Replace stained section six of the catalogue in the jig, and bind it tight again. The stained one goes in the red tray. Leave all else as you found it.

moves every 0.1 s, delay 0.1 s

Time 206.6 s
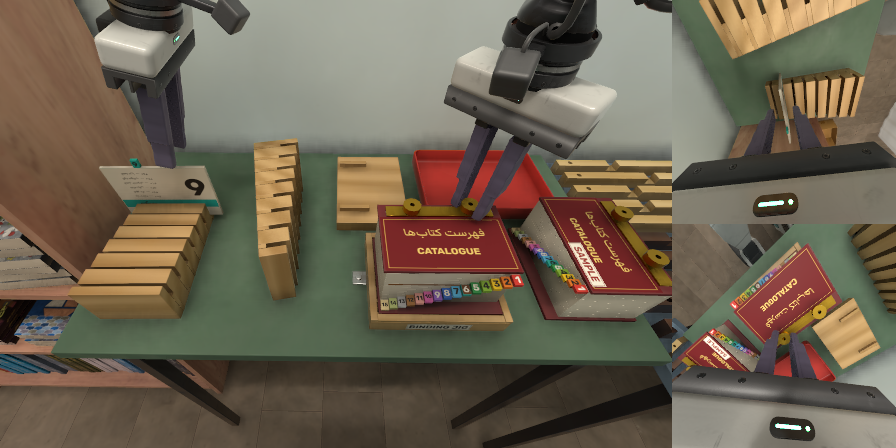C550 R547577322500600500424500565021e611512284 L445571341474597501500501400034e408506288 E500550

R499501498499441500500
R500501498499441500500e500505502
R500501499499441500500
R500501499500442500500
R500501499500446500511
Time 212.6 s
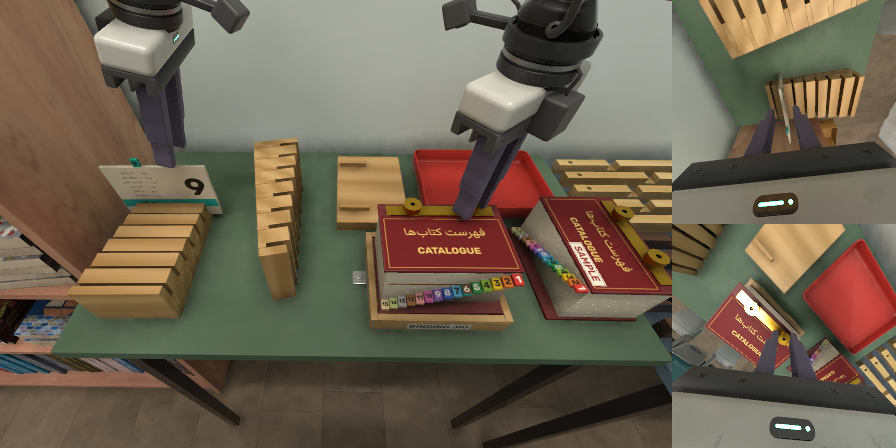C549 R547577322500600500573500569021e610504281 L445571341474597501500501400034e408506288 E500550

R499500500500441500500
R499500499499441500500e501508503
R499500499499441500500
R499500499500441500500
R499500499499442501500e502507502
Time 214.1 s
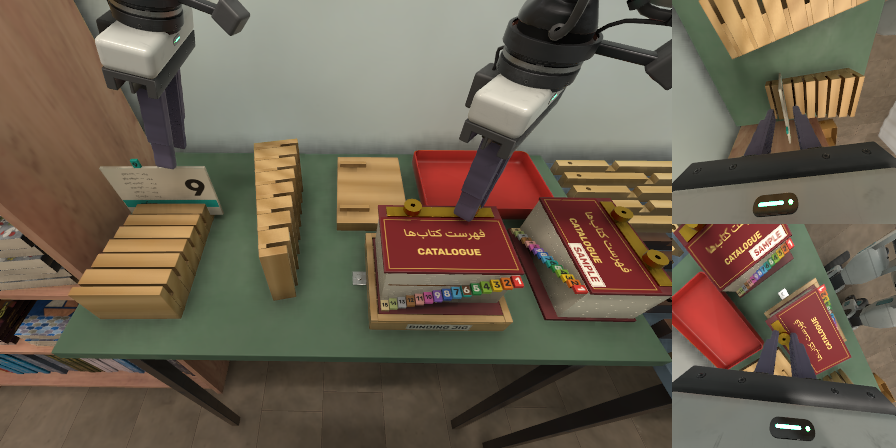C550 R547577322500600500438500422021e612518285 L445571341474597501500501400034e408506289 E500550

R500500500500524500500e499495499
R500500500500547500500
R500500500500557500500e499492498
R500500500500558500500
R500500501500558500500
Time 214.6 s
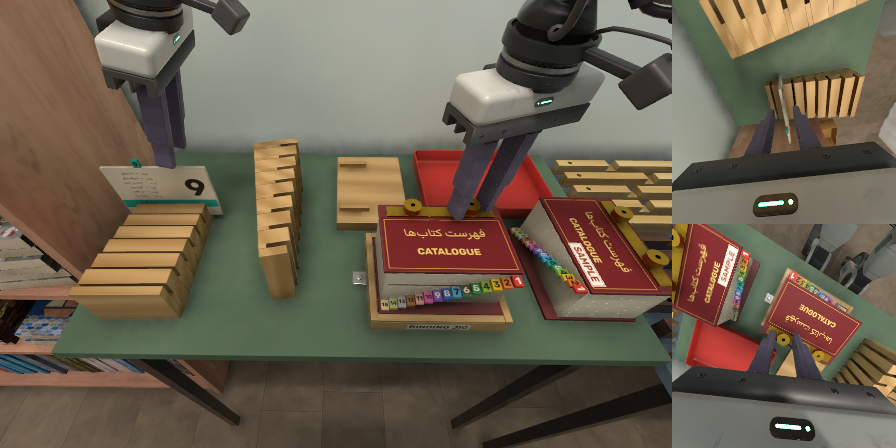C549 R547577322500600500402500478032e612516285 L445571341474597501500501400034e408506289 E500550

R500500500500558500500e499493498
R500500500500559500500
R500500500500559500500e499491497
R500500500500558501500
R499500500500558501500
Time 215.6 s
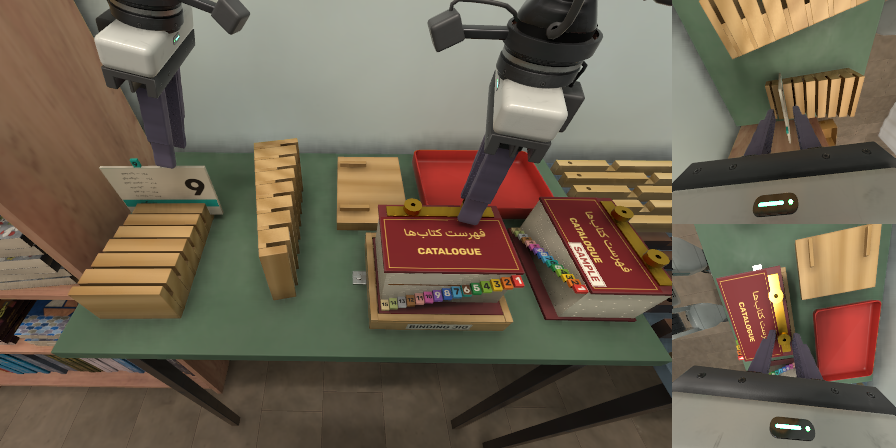C549 R547577322500600500542500591032e611507282 L445571342474597501500501400034e408506289 E500550

R500500500500558500500
R500500500500558500500e496489497
R500500500500558500500
R500500500500558500500
R500500500500559500500e495488496
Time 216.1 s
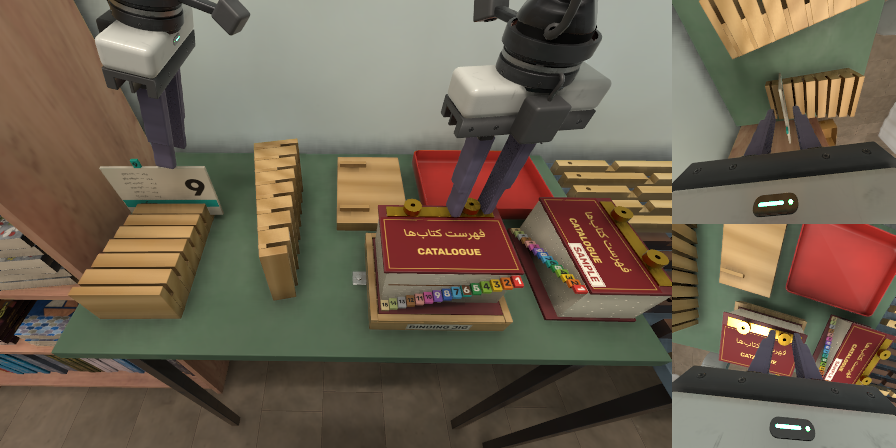C549 R547577322500600500600500502032e609502280 L445571342474597501500501400034e408506289 E500550

R500500500500559500500
R500500500500558500500
R500500500500558500500e493487495
R500499500500558500500
R500499500500558500500
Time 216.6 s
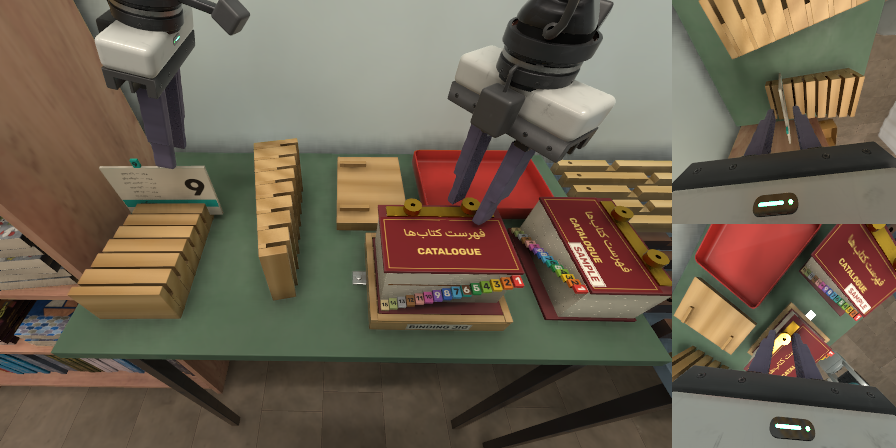C550 R547577322500600500546500411032e606495278 L445571341474597501500501400034e408506289 E500550

R500500500499556500500
R500501500499545500500
R500500500500533499500e492489496
R500500500500528500500
R500500499500526500468e483480492
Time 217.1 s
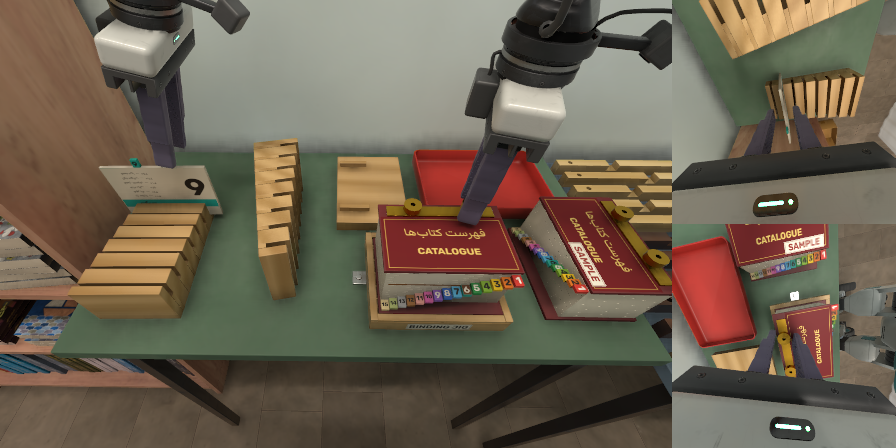C549 R547577322500600500462500407032e602489276 L445571341474597501500501400034e408506289 E500550

R500500500500519500500e477474489
R500499501500509500500
hold
R501500500500500500500
hold
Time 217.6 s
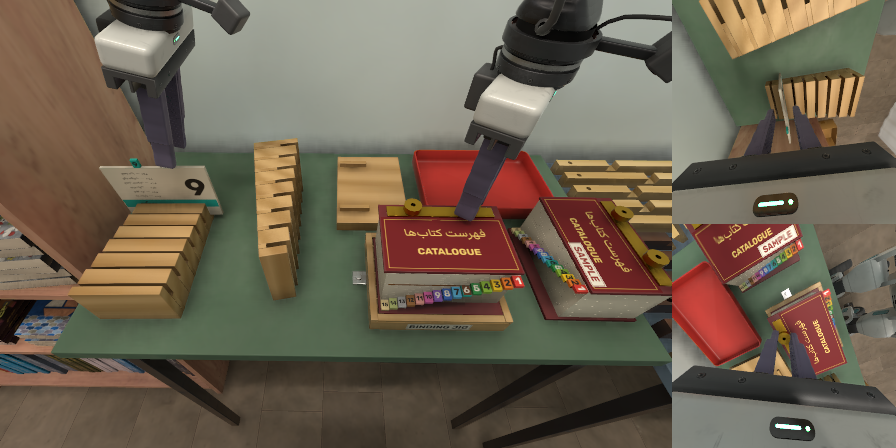C550 R547577322500600500442500419021e595481272 L445571341474597501500501400034e408506288 E500550

hold
hold
hold
R500500499500475500500e505505502
R500500499500450500500e516517508
R500500499500442500500e525531513
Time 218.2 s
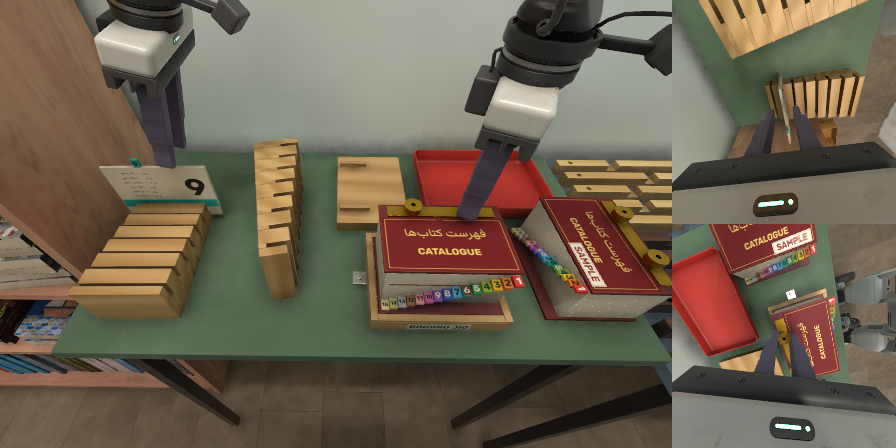C549 R547577322500600500465500406021e597482273 L445571341474597501500501400034e408506289 E500550

R500500500500442500500
R500500500500442500500
R500500500500442500500
R500500500500441500500
R500500501500441500500
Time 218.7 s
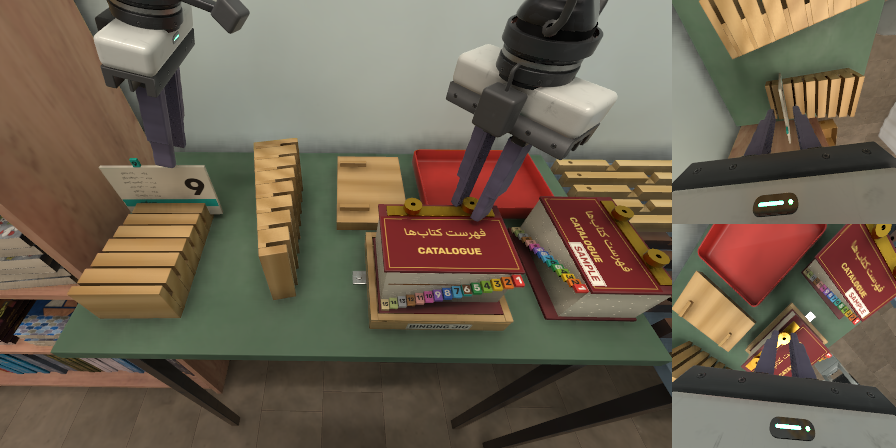C549 R547577322500600500569500427021e606494278 L445571342474597501500501400034e408506288 E500550

R500500501500442500500
R500500501500442500500
R500500500500441500500e503509504
R500500500500441500500
R499500500500442500500
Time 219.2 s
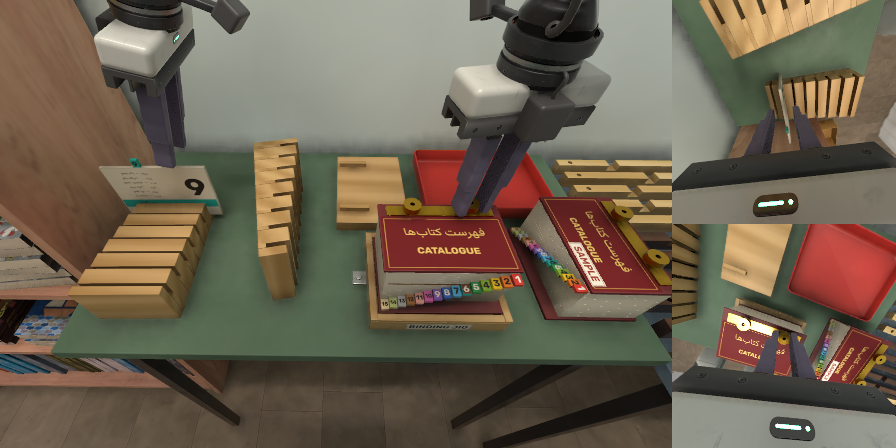C549 R547577322500600500595500531021e609502280 L445571342474597501500501400034e408506289 E500550

R499500500499442500500e503509503
R499500500500441500500
R499500500500441500500
R500500499500441500500e502508502
R499500499499442501500
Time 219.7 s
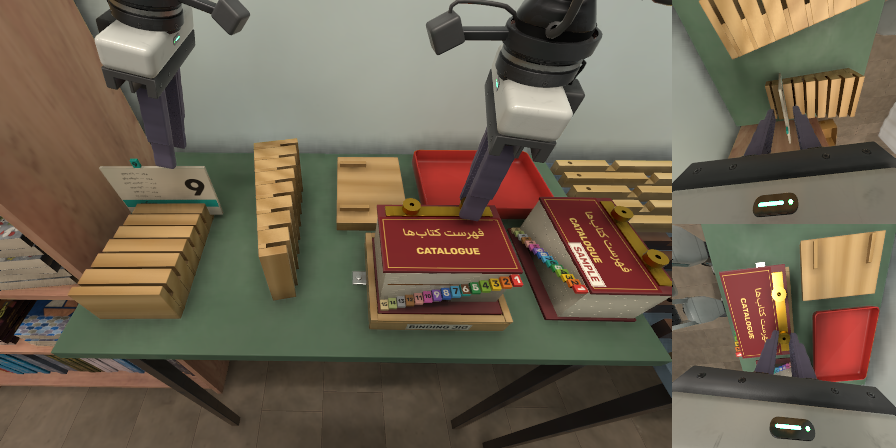C549 R547577322501600501514499599021e610507282 L445571341474597501500501400034e408506289 E500550

R499500499499442500500
R500500500500441500500e501507503
R500500500500441500500
R500500499500442500500
R500500499499442500500e500506502
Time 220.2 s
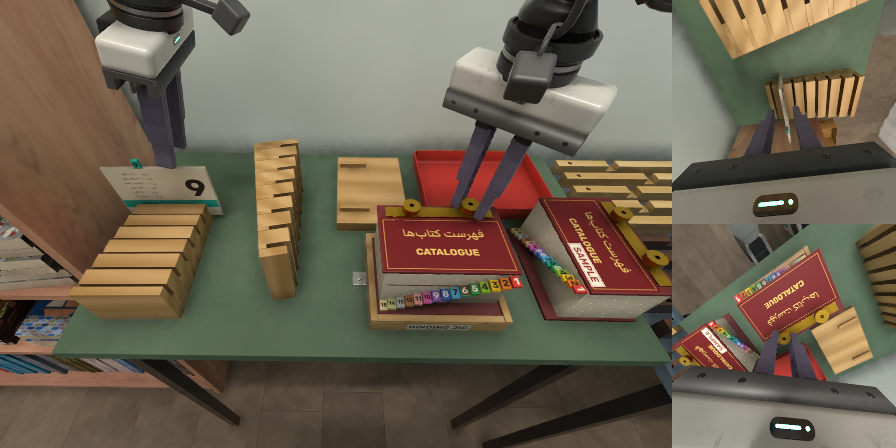C549 R547577322500600501417500556021e612512284 L445571342474597501500501400034e408506289 E500550

R500500499499441500500
R500500499500441500500
R500500499500442500500e500506502
R501500499500442499500
R501500499500445499500
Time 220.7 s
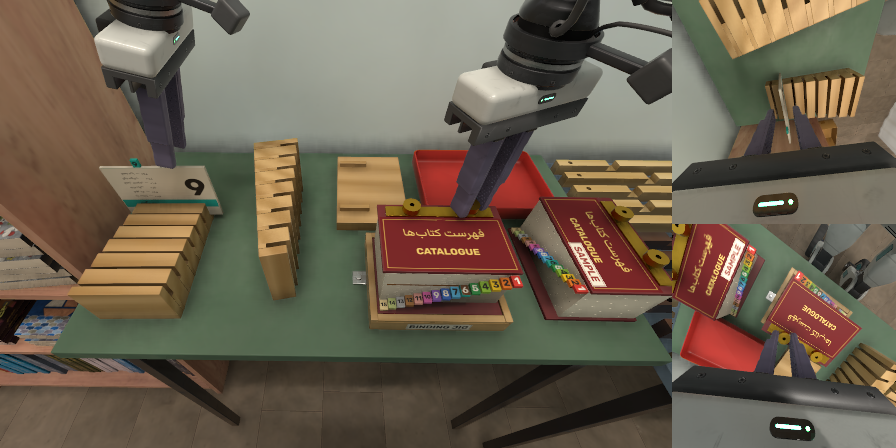C550 R547577322499600500414500450021e612516285 L445571341474597501500501400034e408506288 E500550

R501500499500466500500
R501500499499489500500
hold
hold
R501498499
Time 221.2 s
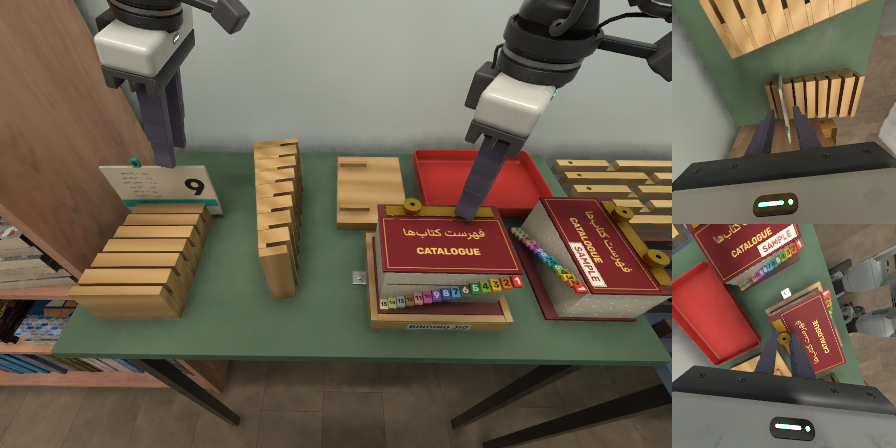C550 R547577322499600500442500419021e612518285 L445571341474597501500501400034e408506288 E500550

R501496499
R501496499
hold
hold
hold
R500495499500513500500e499492498
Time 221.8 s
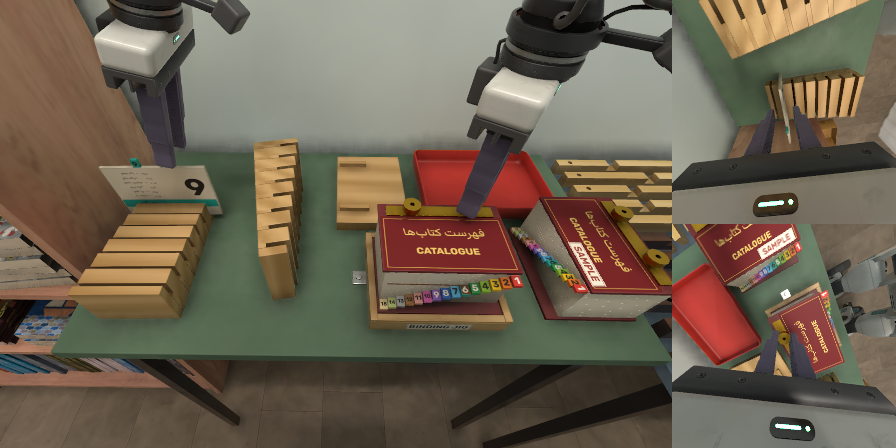C549 R547575322500600500441500419021e612518285 L445571341474597501500501400034e408506289 E500550

R499490495500527500500
R498492486500538500500
R499498477500545500500
R499506477500549500500e507494491
R499513482499549500500e505496494
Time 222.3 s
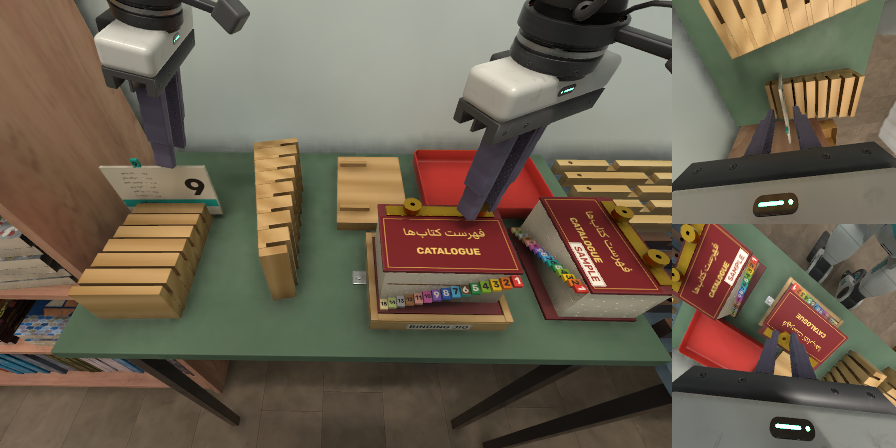C550 R546573316500600500408500461021e614514283 L445571341474597501500501400034e408506288 E500550

R499514490499542500500e503499497
R500511497500532500500e501500499
R500505500500518500500
R500501500500506500513
hold
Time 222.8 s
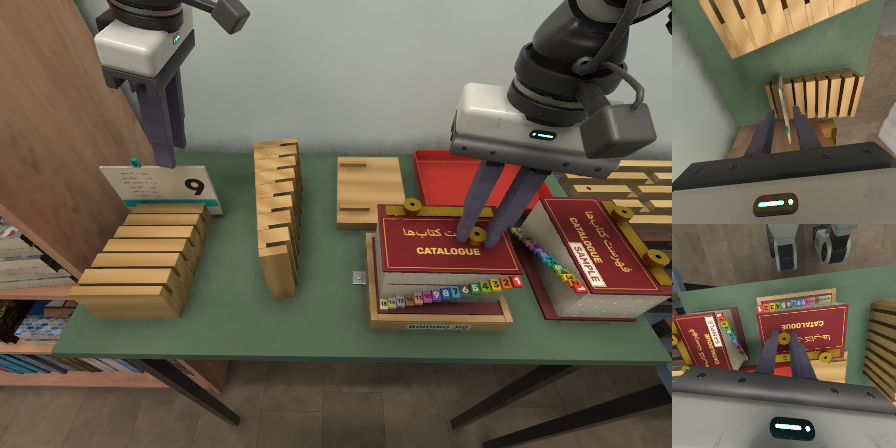C549 R546578311500600500404500528021e615513281 L445571341474597501500501400034e408506289 E500550

hold
hold
hold
hold
R500494500500515500500
R499488501500531500500
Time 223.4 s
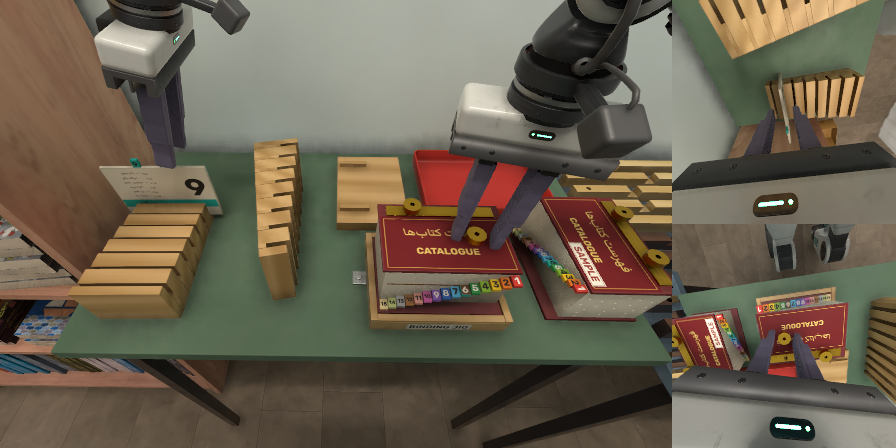C549 R546578311500600500404500528034e615513281 L445571341474597501500501400034e408506289 E500550

R495485503500544500500e494486499
R490487506500553500500e489483502
R485492509500557500500e485484505
R482497511500558500500e482486508
R481500512500558500500e480487508
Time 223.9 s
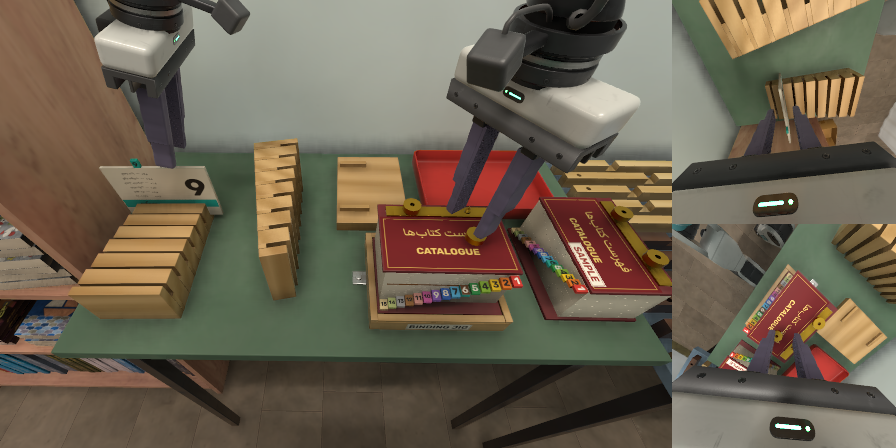C549 R542572313500600500458500591034e610506282 L445571342474597501500501400034e408506289 E500550

R481502512500558500500e479487507
R481502512501558500500e479488507
R481501512501557500500e479488506
R484502510500548501500e481489504
R488502507500537500500e486492502
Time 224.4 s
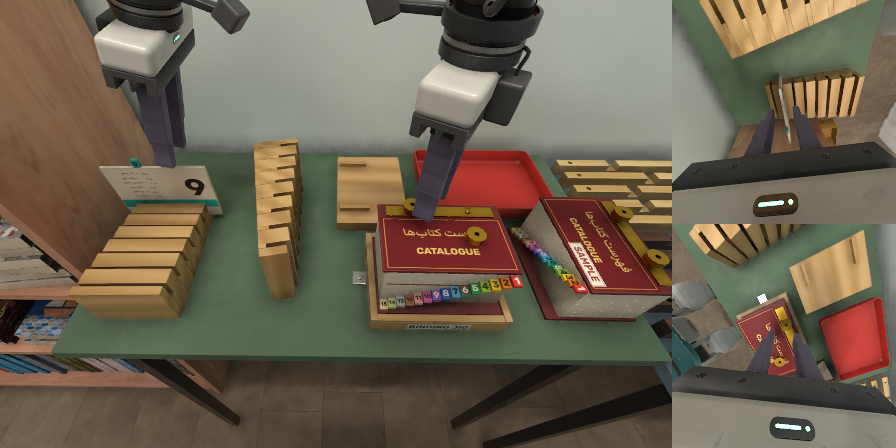C549 R532573320500600500563500578034e598499286 L445571342474597501500501400034e408506289 E500550

R493501504501521500500
hold
hold
hold
R500501500500514500500
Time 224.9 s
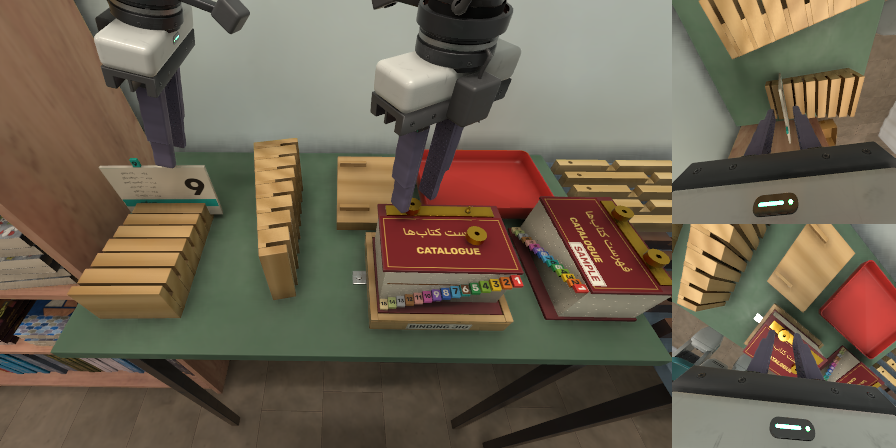C549 R528573322500600500586500551034e594496287 L445571341474597501500501400034e408506289 E500550

R500502500500530500500
R500502500500543500500
R500503500500551500500e494487494
R500503500500555500500
R500503499500556500500
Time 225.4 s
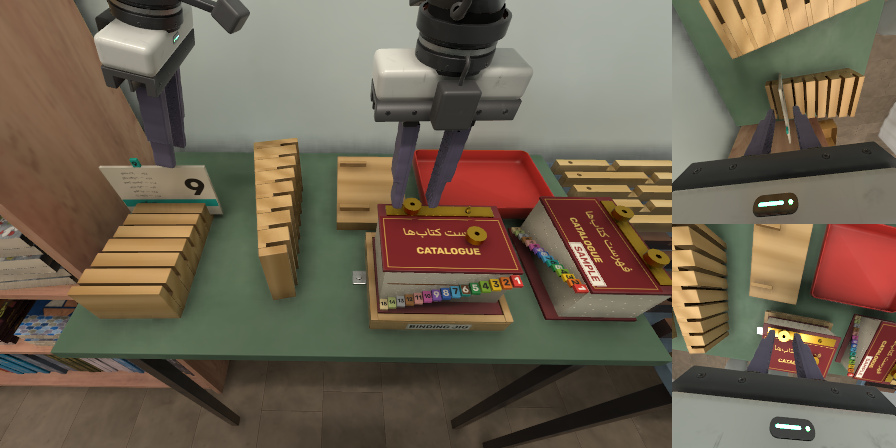C549 R528574322500600500600500493034e592492285 L445571342474597501500501400034e408506288 E500550

R500503500500556500500
R500502500500556500500e489485492
R500502500500556500500
R500502500500555500500e494493497
R500503500500555500500
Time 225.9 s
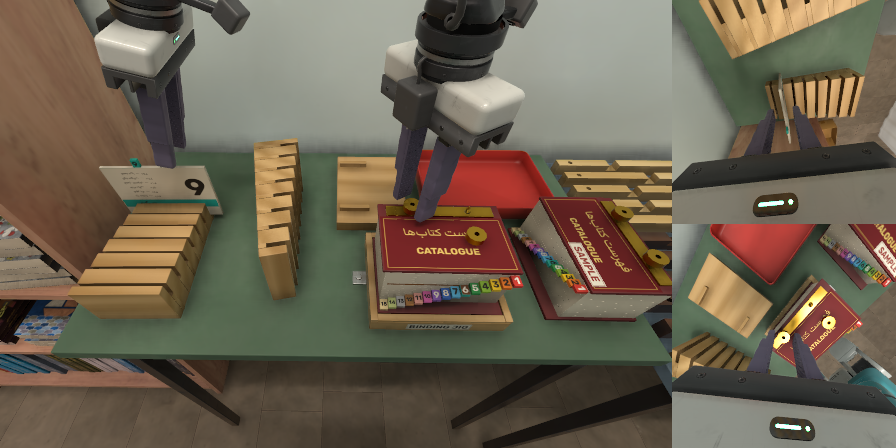C549 R528576322500600500541500409034e587485281 L445571342474597501500501400034e408506289 E500550

R500503500500554500500
R500502500500547500500
R500503500500536500466e484488491
R501502500500520500500
hold
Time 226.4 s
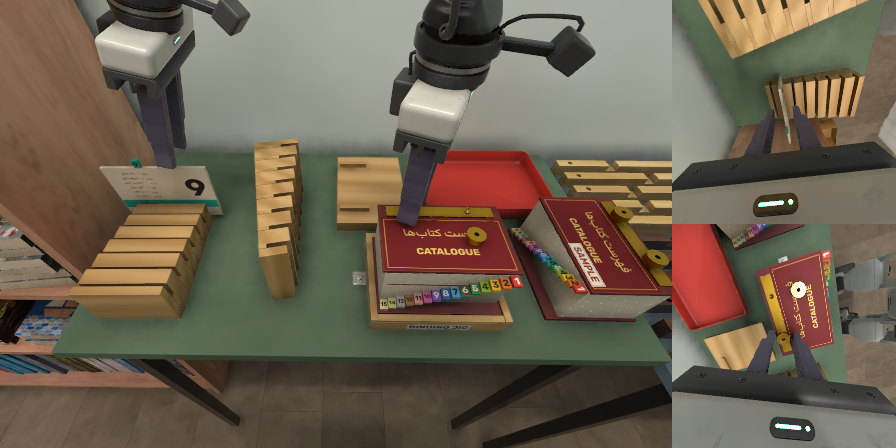C549 R528578322500600500453500412034e581479278 L445571341474597501500501400034e408506289 E500550

hold
hold
hold
hold
hold
R500500500499475500500
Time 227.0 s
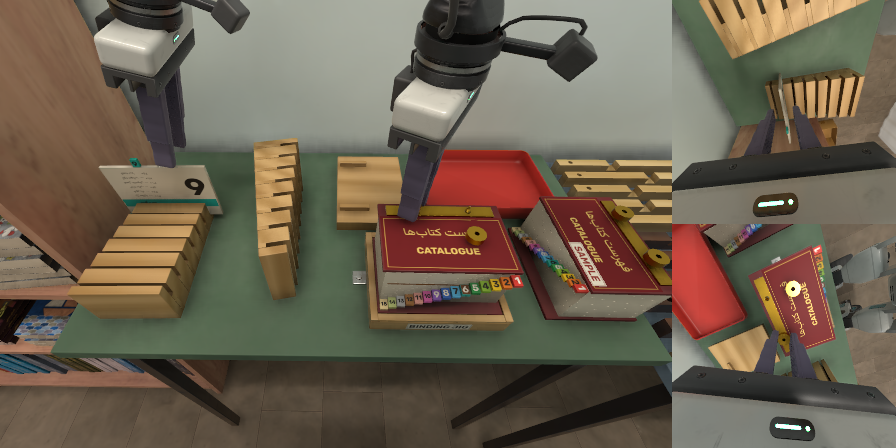C549 R528577322500600500448500414021e580479277 L445571342474597501500501400034e408506289 E500550

R500500500499450500500e513512509
R500500500500442500500
R500500500500441500500
R499501500500441501500
R499500499500442501500
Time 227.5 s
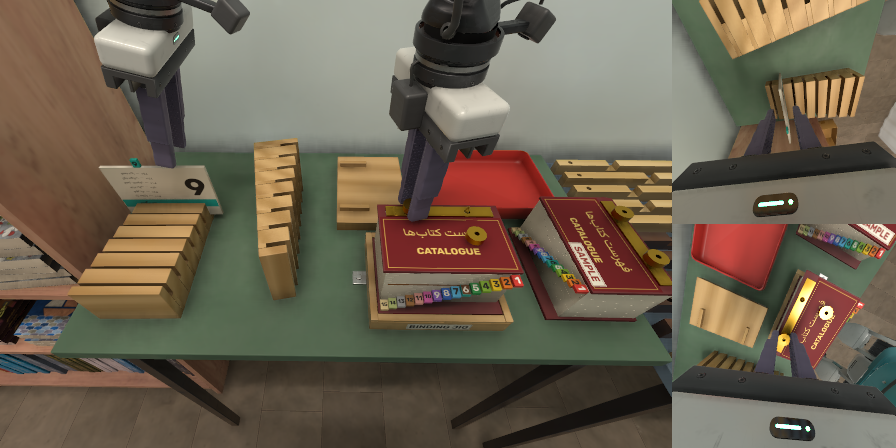C550 R528577322500600500538500408021e586485281 L445571341474597501500501400034e408506288 E500550

R500501499500442500500
R500501499500441500500e510514507
R500501498499441501500
R500501498499442500500
R500501498499442500500
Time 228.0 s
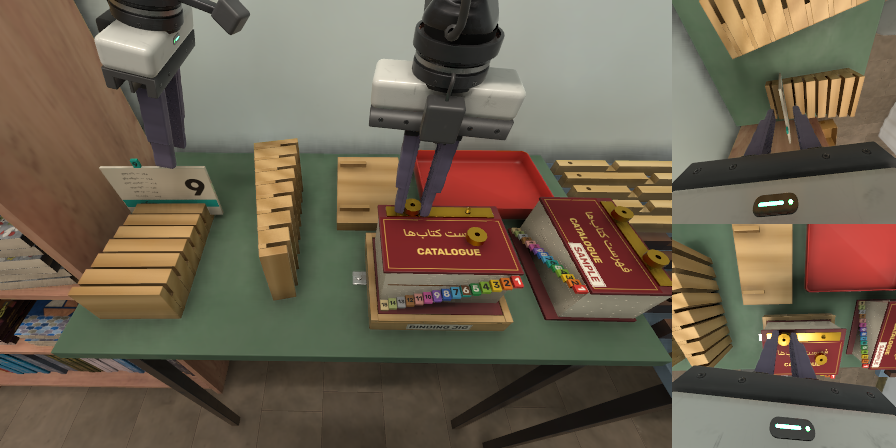C550 R528577322500600501600500505021e593495287 L445571341474597501500501400034e408506288 E500550

R500501498499441500500e506513505
R500501498499441500500
R501501498499442500500
R501501499499442500500e504511504
R501501499500441500500
